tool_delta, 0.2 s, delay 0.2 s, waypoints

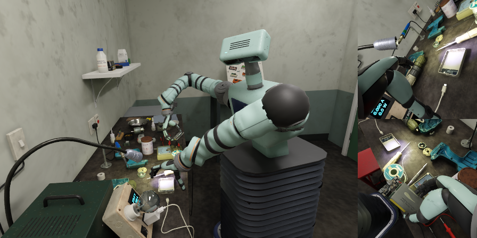R -35 443 1052, 65 74 -16, -71 53 -45, 43, tips 13 12 105, 18 67 105, 3 68 105. L -61 458 653, -15 99 8, 87 17 -46, 81, tips 13 23 96, 18 -101 97, 4 -102 98. Base. Camera 1303, -2 32 95, 100 5 0

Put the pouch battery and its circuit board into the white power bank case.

R540528497480483508486t502519497i500487498m500494499 L500500500500500499500t500500500i500500500 B500500500
